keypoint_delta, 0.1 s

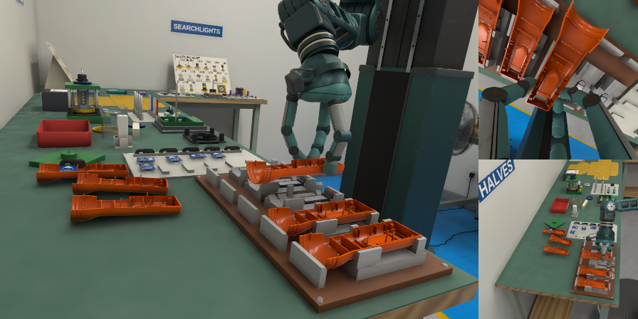R 128 137 541, 0 100 0, -42 0 91, 32, tips 0 -50 153, 10 6 154, -10 6 154. Base. Camera 225, 2 27 96, 100 -8 0

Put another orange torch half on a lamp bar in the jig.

R497508499501500516513500489t500523496i492495496m507496496
